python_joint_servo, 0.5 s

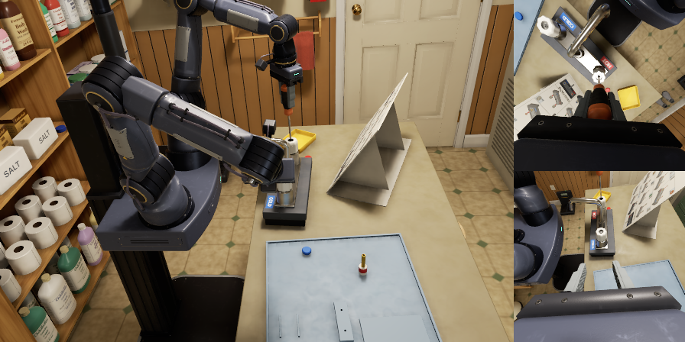R joints 22 10 1 98 23 83 63, 391 -250 284, -1 71 -71, 100 1 0, 48. L joints -32 15 -13 96 -16 76 60, 412 144 292, 0 0 -100, -59 81 0, 29. Torso joints 575. Base. Camera 488 -1055 867, -13 81 -57, 99 10 -10
right.servo_j([0.389, 0.176, 0.012, 1.708, 0.399, 1.442, 1.101])
right.gripper.move(0.048)
left.servo_j([-0.560, 0.259, -0.224, 1.683, -0.281, 1.333, 1.055])
left.gripper.move(0.029)
torso.move(0.575)
base.move(0.000, 0.000, 0.000)

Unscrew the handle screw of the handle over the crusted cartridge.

right.servo_j([0.389, 0.177, 0.012, 1.707, 0.399, 1.443, 1.101])
left.servo_j([-0.677, 0.270, -0.360, 1.684, -0.248, 1.319, 2.106])
left.gripper.move(0.000)
